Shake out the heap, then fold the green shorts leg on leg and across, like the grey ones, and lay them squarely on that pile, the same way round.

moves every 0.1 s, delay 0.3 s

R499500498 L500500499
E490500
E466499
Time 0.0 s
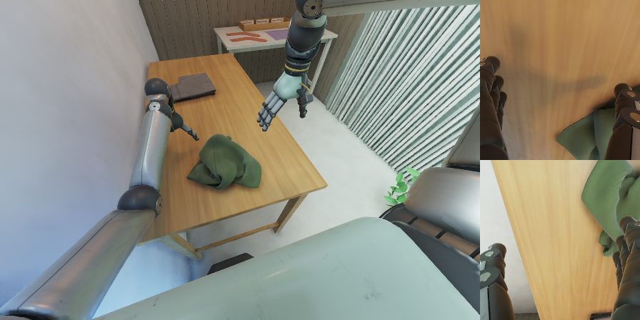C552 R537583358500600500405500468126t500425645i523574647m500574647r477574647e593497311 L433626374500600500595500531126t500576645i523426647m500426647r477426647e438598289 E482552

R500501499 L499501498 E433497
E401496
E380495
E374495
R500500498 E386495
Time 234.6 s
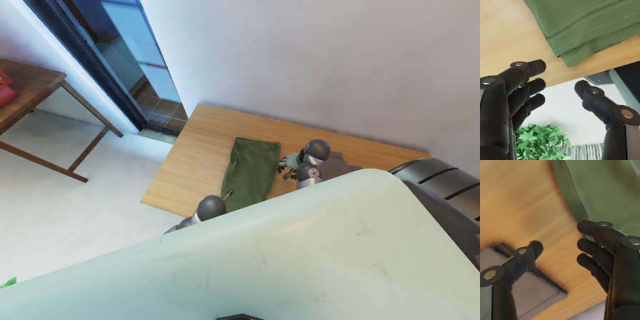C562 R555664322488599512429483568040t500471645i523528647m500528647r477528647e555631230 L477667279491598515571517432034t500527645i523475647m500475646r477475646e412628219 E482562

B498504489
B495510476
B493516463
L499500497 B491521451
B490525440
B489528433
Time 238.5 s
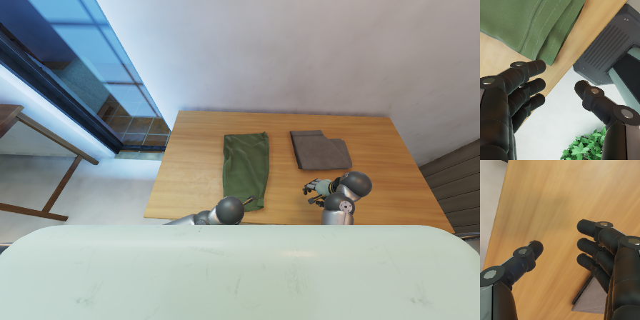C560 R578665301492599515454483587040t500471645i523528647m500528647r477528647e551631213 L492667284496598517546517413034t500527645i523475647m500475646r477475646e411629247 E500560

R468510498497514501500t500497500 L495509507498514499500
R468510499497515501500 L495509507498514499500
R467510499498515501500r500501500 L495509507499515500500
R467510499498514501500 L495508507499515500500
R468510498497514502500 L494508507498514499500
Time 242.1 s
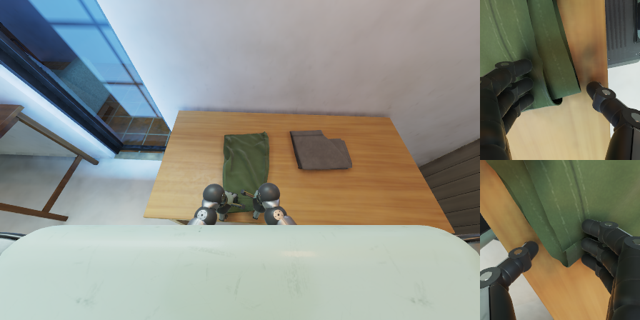C560 R521692297492600505533498594050t500465645i523533647m500533646r477533647e571632217 L487693296515599503468508405063t500541645i523460647m500461646r477461646e443631212 E500560

Lr500499501
Rt500502500i500498500m500499501r500498500 Lt500498500i500502500m500502500r500502501
Rt500505500i500495500m500495500r500495500 Lt500495500i500505500m500505500r500505501
Ri500495500 Lr500505500
Rt500505500i500495500m500495500r500495500 Lt500495500i500505500m500505500r500505500
Rt500505500i500495500r500495500 Lt500495500i500505500m500505500r500505500
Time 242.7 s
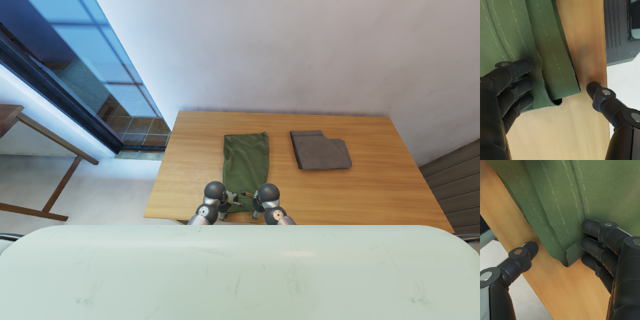C560 R520692297492599506533497594050t500465645i523533647m500533646r477533647e571632217 L487693296514599501468505405063t500541645i523460647m500461646r477460646e443632213 E500560

Rt500505500i500495500m500496501r500495500 Lt500495500i500505500m500505500r500505500
Rt500505500i500494500m500496501r500495500 Lt500494500i500505500m500505500
Rt500505500i500494500m500496501r500495500 Lt500494500i500505500m500505500r500505500
Rt500505500i500494500m500495500r500495500 Lt500494499i500506499m500505500
Rt500505500i500494500m500495500r500495500 Lt500494499i500506499m500505500r500505500
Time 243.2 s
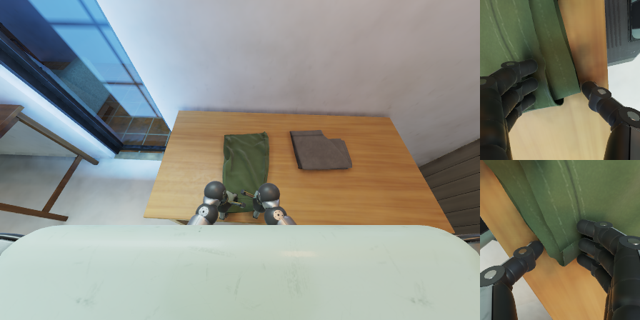C560 R521692297492599506533497594040t500472645i523527647m500529646r477527647e571632217 L487693296514599501468505405050t500535645i523467647m500467647r477463646e443632213 E500560

Rt500505500i500494500m500495500r500494500 Lt500494500i500505500m500505500
Rt500505500i500494499m500495500r500494500 Lt500495500i500504500m500505500r500505500
Rt500505500i500493499m500495500r500494499 Lt500495500i500504500m500505500
Rt500505500i500493499m500495500r500494499 Lt500495500i500505500m500506500r500505500
Rt500505500r500494500 Lt500495500i500505500m500506500
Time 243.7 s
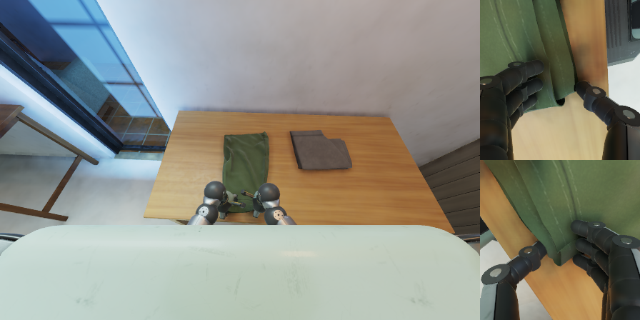C560 R521692297492599506533497594029t500478645i523520647m500525646r477522647e571632217 L487693296514599501468505405037t500527645i523474646m500473647r477465646e443632213 E500560

Rt500505500i500495500m500496500r500495500 Lt500495500i500505500m500506500r500505500
Rt500505500i500495500m500496500r500495500 Lt500494500i500505500m500506499
Rt500506500i500495500r500494500 Lt500494500i500505500m500507499r500505500
Rt500506500i500494500m500496501r500494500 Lt500494500i500505500m500507499
Rt500506499i500494499r500493499 Lt500494500i500505500r500505501
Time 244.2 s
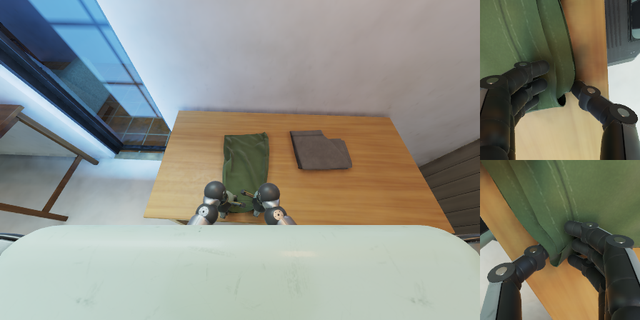C560 R521692297492599506533497594019t500484645i523513647m500521646r477515647e571632217 L487693296514599501468505405026t500521645i523480647m500478647r477468646e443632213 E500560

Rt500507499i500493499m500496500r500493499 Lt500494500i500505500m500506500r500505500
Rt500507499i500493499m500494500r500493499 Lt500494500i500505500m500506500
Rm500499500r500494500 Lt500494500i500506500m500506500r500506500
Rt500506500i500494500r500494500 Lt500494499i500506500m500507499
Rt500505498i500497499m500496499r500497499 Lt500493499i500506500m500508499r500505500
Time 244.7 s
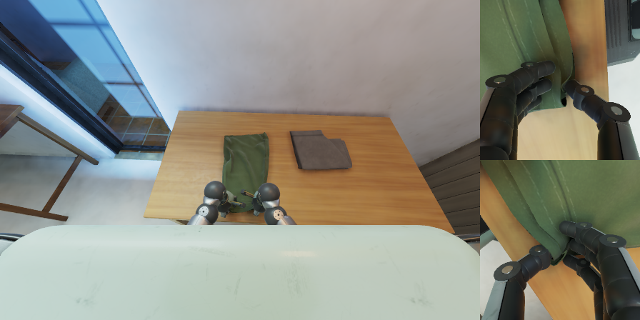C560 R521692297492599506533497594012t500490645i523507647m500519647r477508647e571632217 L487693296514599501468505405013t500514645i523486647m500483647r477471647e443632213 E500560

Rt500516492i500491496m500490497r500491495 Lt500493499i500506500m500508499r500506500
Rt500525485i500485493m500484495r500486493 Lt500493499i500507499m500503498
Rt500526483i500485492m500483494r500485492 Lt500499499i500507499m500503498r500506499
Rr500489494 Lr500507499
Rt500523485r500493496 Lt500492496i500503498m500507498r500505498
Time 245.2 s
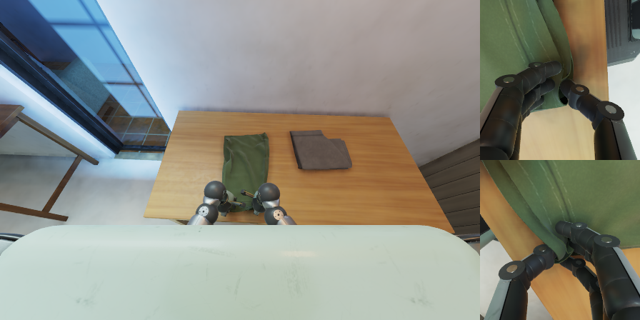C560 R520692297492599506533497594006t500494645i523503647m500518647r477503647e571632217 L487692296514599501468505405005t500509646i523493647m500487648r477474647e443632214 E500560

Rr500498499 Lt500481491i500507496m500512496r500510497
Ri500491495 Lt500473484i500511493m500517493r500515495
Lt500473484i500512494m500518493r500514496
Lt500476485i500510495m500519492
Li500505497
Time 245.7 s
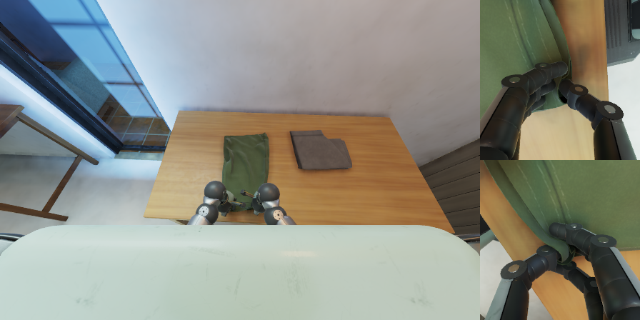C560 R520692297492599506533497594002t500498643i523498644m500518646r477490640e571632217 L487693296514599501468505405002t500506645i523499646m500487647r477477646e444632214 E500560

hold
Li500503499m500522492
hold
Lt500483489
hold
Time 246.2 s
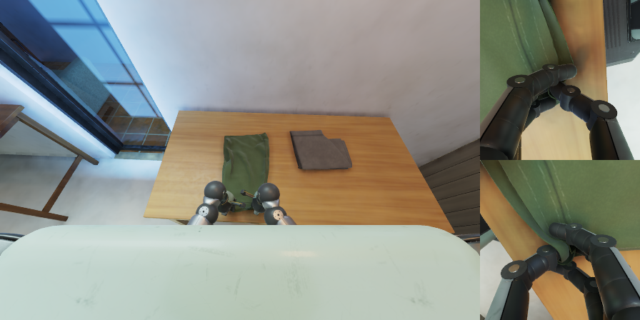C560 R520692297492599506533497594002t500499643i523497644m500519646r477490640e571632218 L487693296514599500468505405000t500497641i523508641m500484648r477489643e444632214 E500560

Li500503498
Lm500523491r500503499
hold
hold
Lm500524491
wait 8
R501497500501499500500 L499497501502499500500
R501490502502499500500 L499489503503498499500r500502500
R501486504502499499500 L499485503504498499500
R500484504503499499500m500481494 L499484503504498499500t500484489
R500484504503499499500 L499485503504498498500
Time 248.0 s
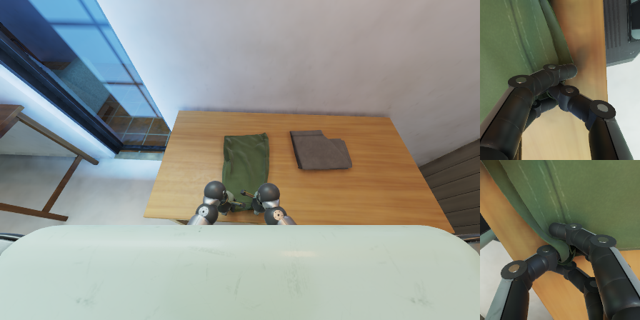C560 R520691297492599506533497594002t500499643i523497644m500519646r477490640e572632217 L487692296514599502469506405000t500496641i523509641m500483648r477491642e443632213 E500560

R500484504503499499500 L499485503504498498500i500503499
R500484504503498499500 L499484503504498499500
R500484504503498499500 L498484503505498499500
R500484504503499499500 L498484503505498499500t500484489i500503498
R500486503503499499500 L499486502504499499500
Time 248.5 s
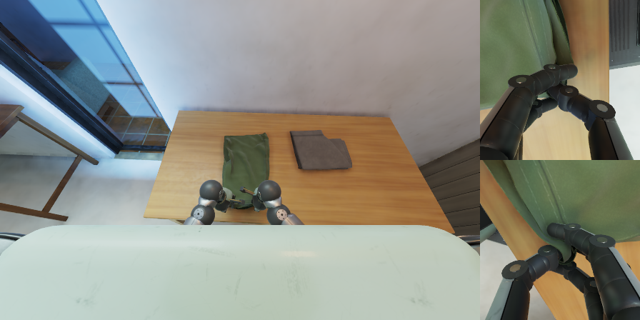C560 R521683300493599512531491595002t500500643i523496643m500520647r477490640e580632224 L487683298517598509473514405000t500495641i523509641m500483648r477492643e440631211 E500560

R500491501 L499492501502499499500r500501500
L500498500
hold
hold
R500491506503500501500 L499491505502499499500
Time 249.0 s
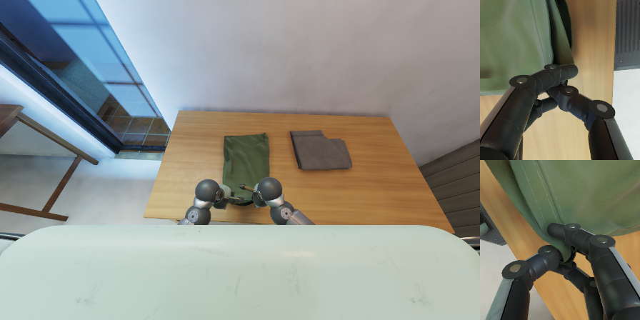C560 R521675302495598517528485595002t500500643i523496643m500520647r477490640e587631230 L487675300518597517476521405000t500495641i523510641m500483648r477492643e435631211 E500560

R500481513505499501500 L498481511505498498500
R500478517506498500500 L498479514506498498500
R500480517505499500500 L498481515505498498500m500525491
R500482519505500500500 L498482517505498498500
R499484520505500500500 L498484519504498498500
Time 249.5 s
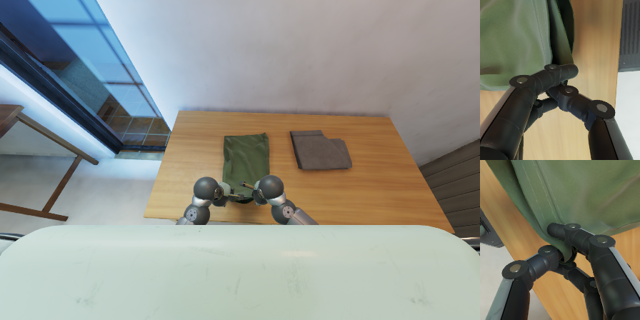C560 R521670305494598520528482594002t500500643i523496643m500520647r477490640e588631232 L486670303520596520478525406000t500495641i523510641m500483649r477493643e435631213 E500560

R499485521504500499500 L498485521504499498500t500483489
R499486522503500499500 L498486522504499499500
R499488524504500499500 L498488524504499500500
R499490523 L498490523503500499500t500483488i500503498
R500494514502500500500 L498495514502500499500m500526490r500501500
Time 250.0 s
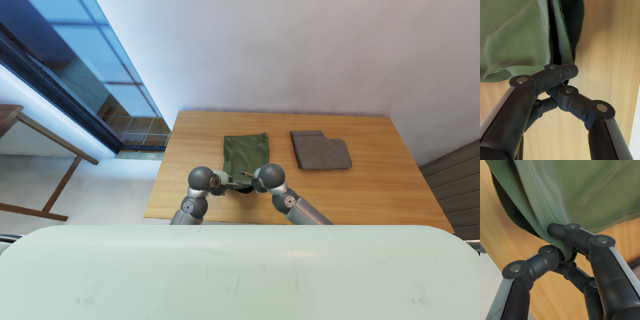C560 R520661315494596529527474593002t500500643i523496643m500520647r477490640e588631242 L486661313522593529482533407000t500495641i523510641m500483649r477493643e439633217 E500560

R500498504 L499499504
hold
hold
hold
hold
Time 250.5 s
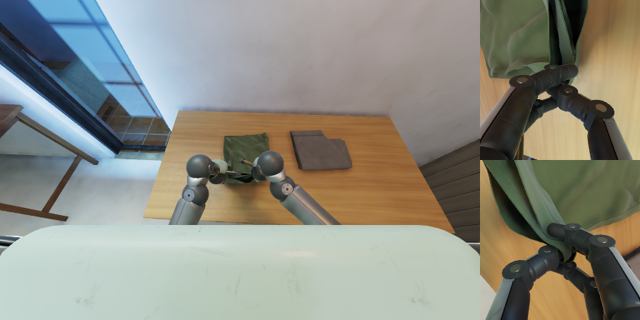C561 R520656324495594533527470591002t500501642i523496643m500520647r477490640e584631247 L485656322523592533483537409000t500495641i523510641m500483649r477493643e444634223 E500560

B501500500
B508500500
B520501500
B534502500
B544502500
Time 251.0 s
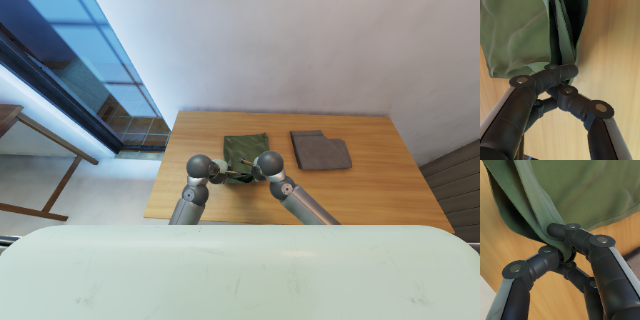C560 R519656325495594533527469591002t500501642i523496643m500520647r477490640e584631248 L485656322523591533483537409000t500495641i523510641m500483649r477494642e444634223 E500560

B550502500
B551503500
B546503500
B536502500
B523501500
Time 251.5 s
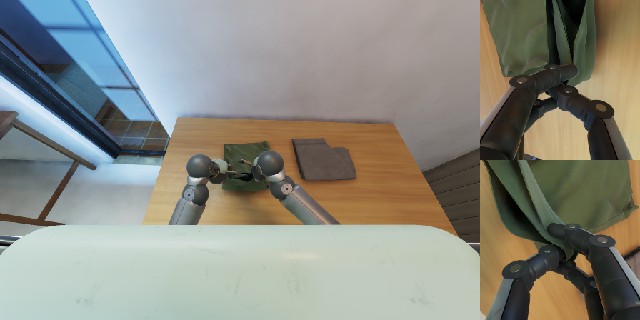C560 R519656325495594533527469591002t500501642i523496643m500520647r477490640e584632252 L485656323523591533483538409000t500495641i523510641m500483649r477494642e444634227 E500560

B510500500
hold
hold
hold
hold
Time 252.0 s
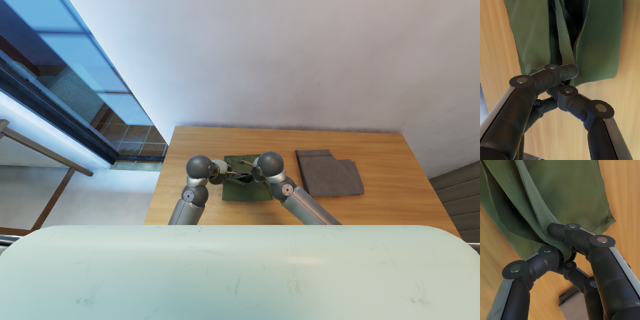C561 R519656323495594533527470591002t500501642i523496643m500520647r477490640e585631246 L485656321523592533483537409000t500495641i523510641m500483649r477494642e443634221 E500560

hold
hold
hold
hold
hold
